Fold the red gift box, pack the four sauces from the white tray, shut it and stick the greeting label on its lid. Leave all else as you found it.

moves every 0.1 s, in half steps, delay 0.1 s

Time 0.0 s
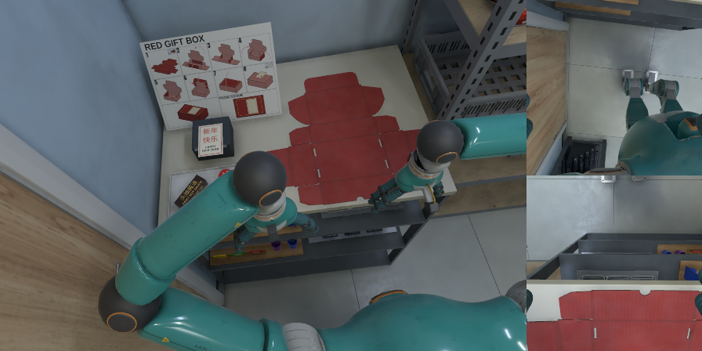C561 R557689337499600500401499484126t500425646i512574647m488574647e631644340 L485659307500600501599500517126t500575645i512426647m488426647e429637274

hold
R500492500e496508507 L500494498
R500476498502500500500e492512517 L501478496502500500500e501480496
R500460498e488504516 L501460496e502462492
R500448498502500500500e487492509 L501448496502500500500e504454493
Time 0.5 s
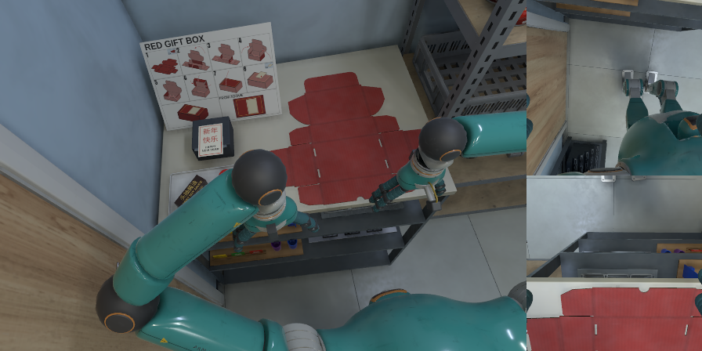C561 R557682337499600501401499484126t500425646i512574647m488574647e629645342 L485652306500600502599500517126t500575645i512426647m488426647e429633273

R500442498502500500500e485486505 L501444494502500500500e506452493
R500450498e490480498 L501452496e504454493
R498458500e494476492 L500458500e504456491
R498466501e494480490 L499464504e504462493
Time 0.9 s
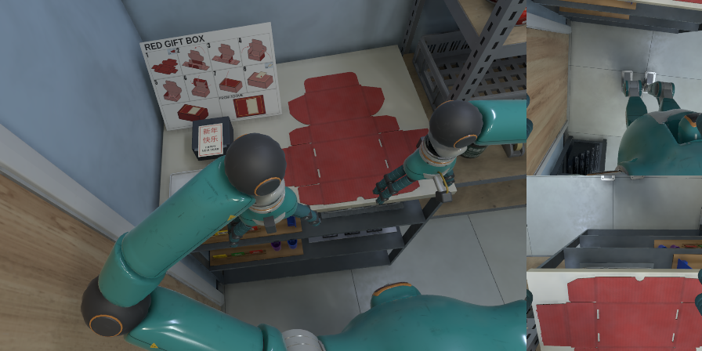C561 R557671336499600502401499484126t500425646i512574647m488574647e627641342 L485642305500600503599500517126t500575645i512426647m488426647e430622271

R499480504498500500500e496492491 L499478506498500500500e501470496
R499496506496500499500e495506495 L498494510496500499500e501480496
R499508506e496514501 L500506510
Re497512503
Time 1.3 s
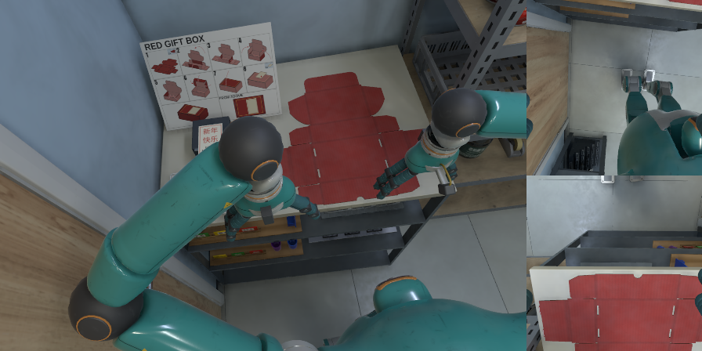C561 R557670337499600500401499484126t500425646i512574647m488574647e626641341 L485640307500600500599500517126t500575645i512426647m488426647e430618270

hold
hold
hold
B502497496
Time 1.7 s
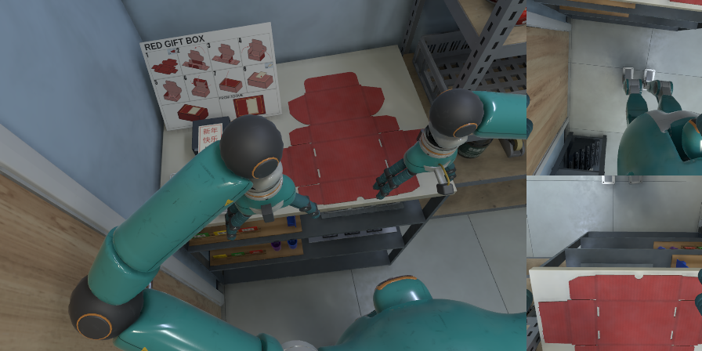C561 R557670337499600500401499484126t500425646i512574647m488574647e626641341 L485640307500600501599500517126t500575645i512426647m488426647e430618270

B505489488
B508482480
B510479476
B508482480
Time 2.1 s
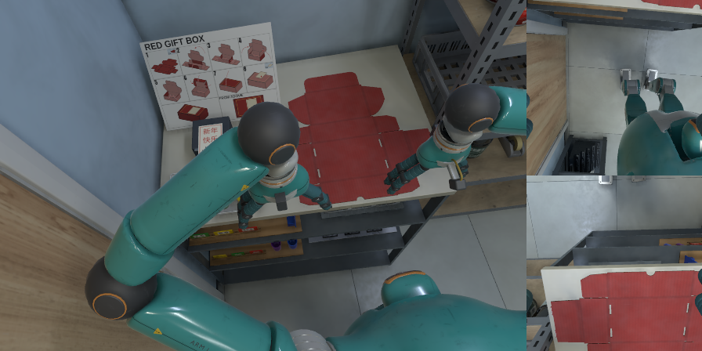C561 R568670341499600500401499489126t500425646i512574647m488574647e637641341 L494640315500600501599499512126t500575645i512426647m488426647e438618281

B504490489
hold
hold
hold
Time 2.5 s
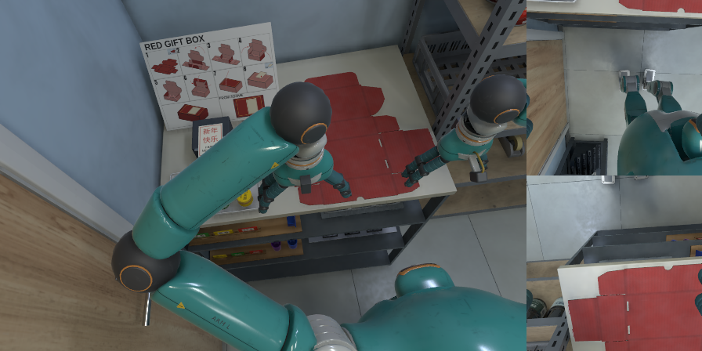C561 R572669342499600500400499491126t500425646i512574647m488574647e641641341 L498640317500600501600499510126t500575645i512426647m488426647e441618285

hold
hold
hold
hold
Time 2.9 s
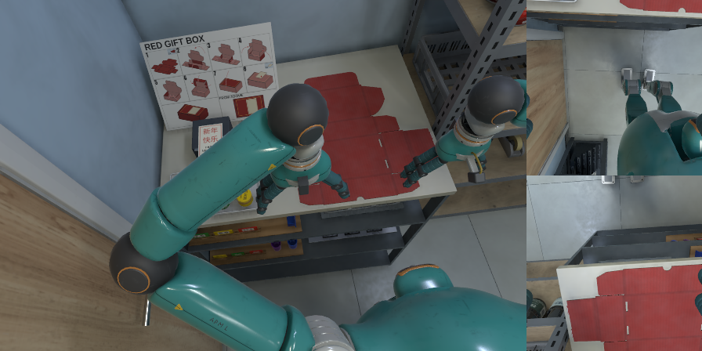C561 R572670342499600500400499491126t500425646i512574647m488574647e641641341 L498640317500600501600500510126t500575645i512426647m488426647e441618284

hold
hold
R534500494t500501500i500499500m500499500e539484483
R567500487t500510500i500490500m500490500e579470461
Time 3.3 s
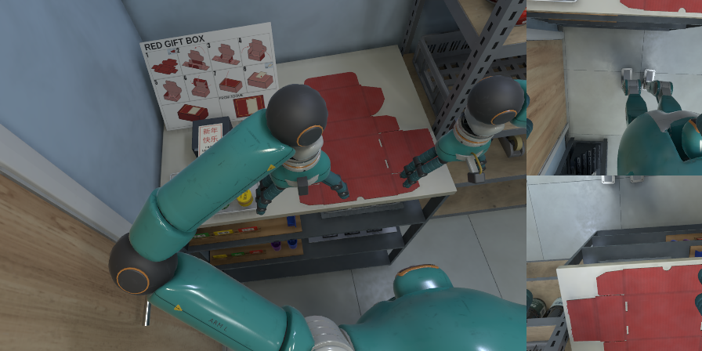C561 R575670342499600500400499491126t500425646i512573647m488573647e644640339 L498640318500600501600499510126t500575645i512426647m488426647e441618285

R582500485t500512500i500488500m500488500e591466448
R576500485t500511499i500489499m500489499e581470445
R544502490t500508499i500490499m500490499e547484466
R513500497t500506500i500489500m500489500
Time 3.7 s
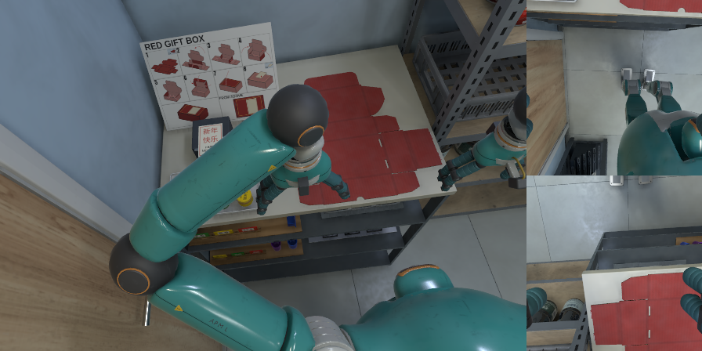C561 R590670339499600501400499491103t500439645i512559647m488559647e661634329 L498640317500600501600500510126t500575645i512426647m488426647e441618285

Rt500506500i500488500m500488500
Rt500506500i500488500m500488500
Rt500507500i500488500m500488500
Rt500508500i500488500m500488500
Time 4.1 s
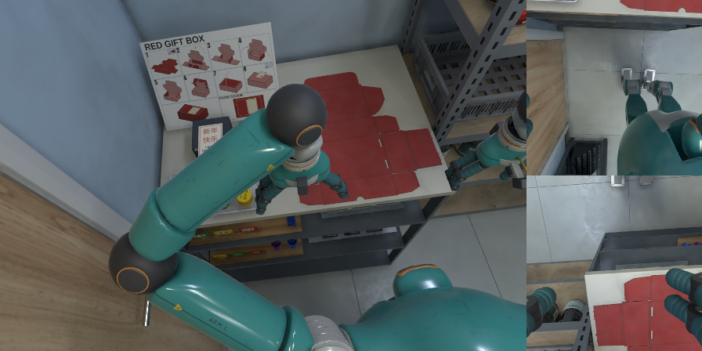C561 R590670339499600500400499491078t500447646i512543647m488543647e661634329 L498640317500600501600500510126t500575645i512426647m488426647e441618285

Rt500508500i500488500m500488500
Rt500509500i500495500m500495500
Rt500509500i500495500m500495500
Rt500509500i500496500m500496500 L502502500
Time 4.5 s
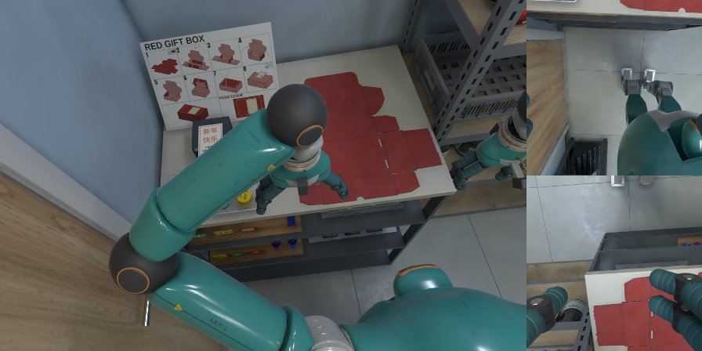C561 R590670339499600500400499491060t500458646i512535647m488535647e661634329 L498640317500600501600499510126t500575645i512426647m488426647e441618285

Rt500507500i500499500m500499500 L506504499499502498500
Rt500505499i500495499m500495499 L511508496496504493500
Rt500502500i500499500m500499500 L520512494493506486500
Rt500504500i500497500m500497500 L526516494490506483500
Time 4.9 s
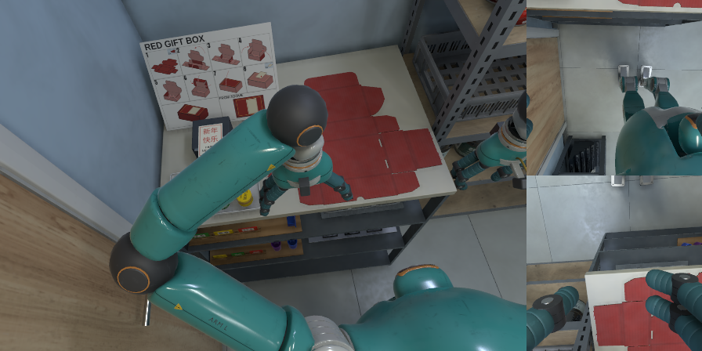C561 R590670339499600500400499491050t500464645i512531646m488531646e661634329 L501641317506600498600494507126t500575645i512426647m488426647e441619285

Rt500513498i500491499m500491499 L533520491489508479500
Rt500501500i500499500m500499500 L540520487486508474500
Rt500499500i500502500m500502500 L545520484483508469500
Rt500496501i500505501m500505501 L549518483482508465500
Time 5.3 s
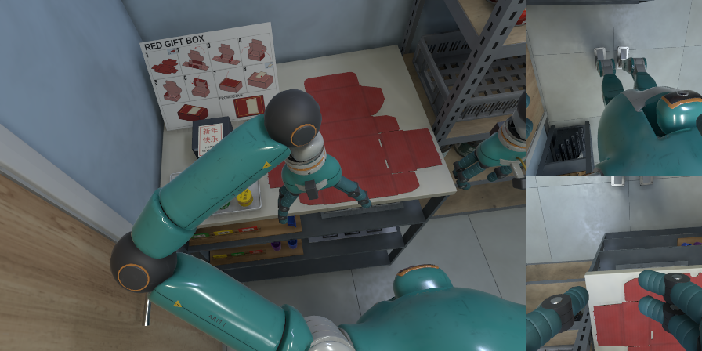C561 R590670339499600500400499491043t500468645i512529646m488529646e661634329 L510646314524596486597476503126t500575645i512426647m488426647e439622286

L556512481479506460500
L558506479477504458500
L562500482476500453500
L561490486473494448500
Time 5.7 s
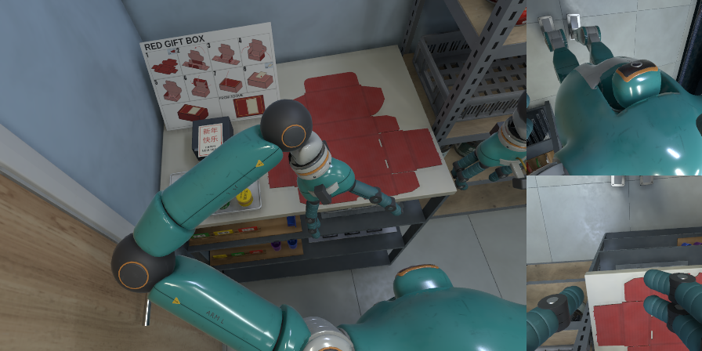C561 R590670339499600500400499491047t500467645i512531647m488531647e661634329 L524647309552580470585447506126t500575645i512426647m488426647e436628287

L560480490471490448500
L558474499469484447500
L553468513466478445500
L544464529466472446500
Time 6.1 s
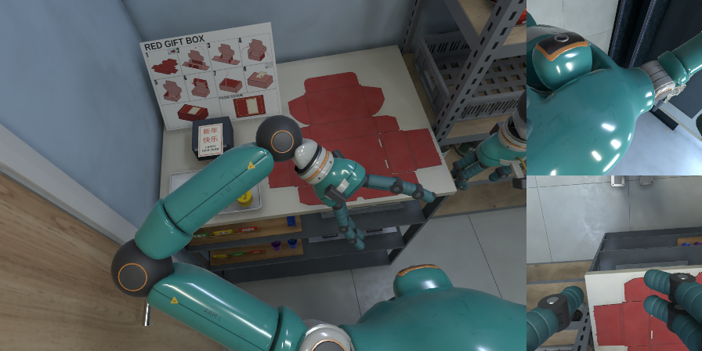C561 R590670339499600500400499491047t500467645i512531647m488531647e661634329 L537641309582544463555422530126t500575645i512426647m488426647e432635286

L534464547463464450500
L521472565460456453500
L510486580458450459500
L496500596455446466500
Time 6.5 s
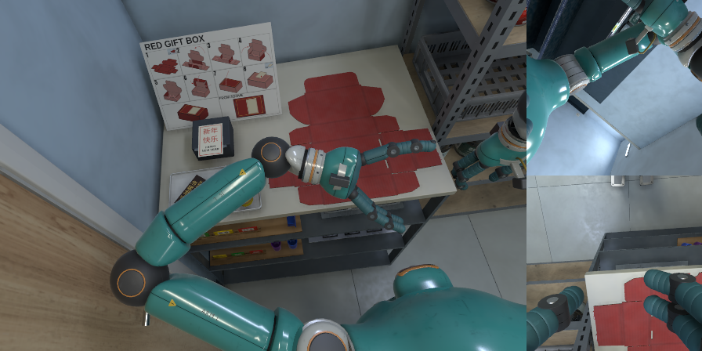C561 R590670339499600500400499491047t500467645i512531647m488531647e661634329 L543634323599504486512424564126t500575645i512426647m488426647e429641283

L481516613449440473500
L466530625445438479500
L448538638439436481500
L431538652431434479500e496508499
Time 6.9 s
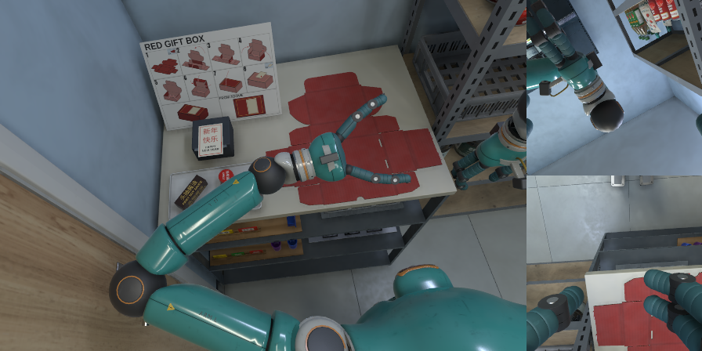C561 R590670339499600500400499491047t500467645i512531647m488531647e661634329 L535639351593490535465459584126t500575645i512426647m488426647e426647280

L414536654427434476500
L401536649424436474500
L391542636423436469500
L392550614424438465500e508510527
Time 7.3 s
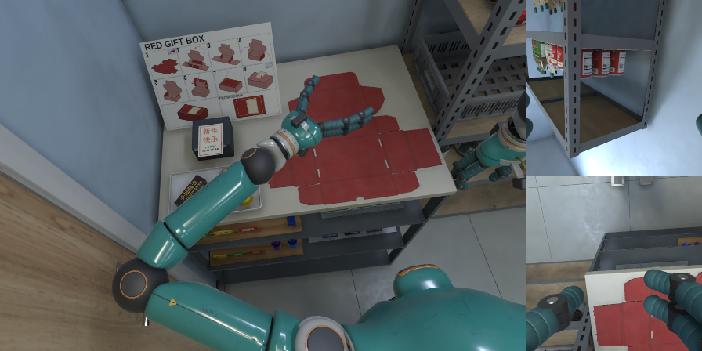C561 R590670339499600501400499491047t500467645i512531647m488531647e661634329 L514649385565507576424516563126t500575645i512426647m488426647e428647283

L394560590424442463500e508512527
L402566565426446464500
L416570540426448466500
L430572518428452466500
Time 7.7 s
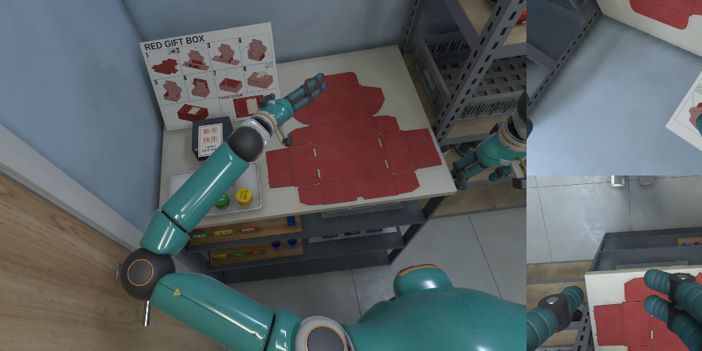C561 R590670339499600500400499491047t500467645i512531647m488531647e661634329 L491665400537541584420559506126t500575645i512426647m488426647e429649289

L443570499432456467500
L456564485433460470500
L469556474437466472500
L480548464440470475500
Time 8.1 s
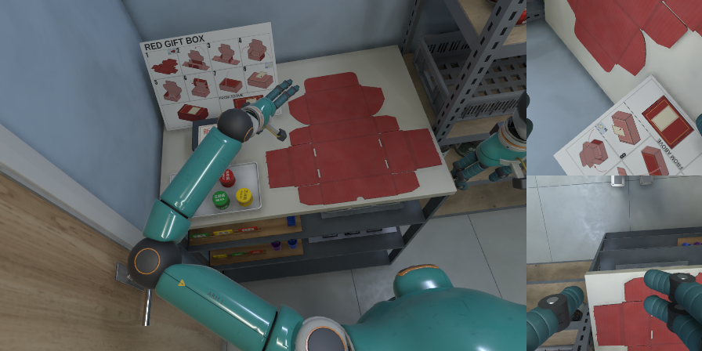C561 R590670339499600500400499491047t500467645i512531647m488531647e661634329 L481680396527572564442565451126t500575645i512426647m488426647e432649293

L487536458444474478500
L494526455447478479500
L501520455451482480500
L502512455455484483500
